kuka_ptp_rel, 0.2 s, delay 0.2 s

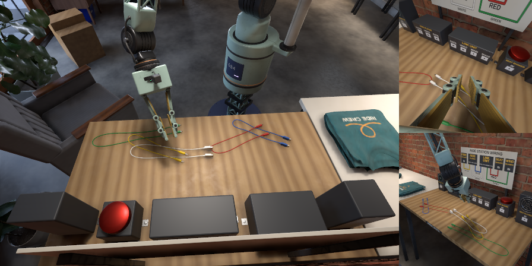R joints 2 40 119 -97 -38 34, 774 182 171, 24 60 -77, 93 -37 0, 22. Torso joints 154. Camera 983 574 770, -40 -42 -82, -71 70 -1

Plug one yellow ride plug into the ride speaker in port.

PTP_REL {A1 0.26, A2 1.63, A3 -2.46, A4 -5.18, A5 -1.99, A6 0.66}
